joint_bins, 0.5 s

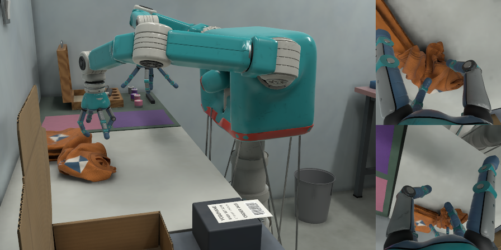R joints 95 66 -71 136 106 -86 18, 307 -186 198, 0 0 -100, 31 95 0, 40, tips 0 -27 123, 94 0 111, 0 27 123, -92 0 112. L joints 103 16 -94 65 -73 74 -99, 497 -25 103, 1 0 -100, -97 -25 -1, 45, tips 0 29 123, 96 0 109, 0 -29 124, -96 0 108. Torso joints 386. Base. Camera 522 1218 484, -23 -93 -28, -97 24 0

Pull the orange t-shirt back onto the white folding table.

128 128 128 128 128 128 128 79 128 128 128 128 128 128 128 128 128 128 128 128 116 121 122 123 120 118 128 90 128 128 128 128 128 128 128 128 128 128 128 128 128 128 128 128
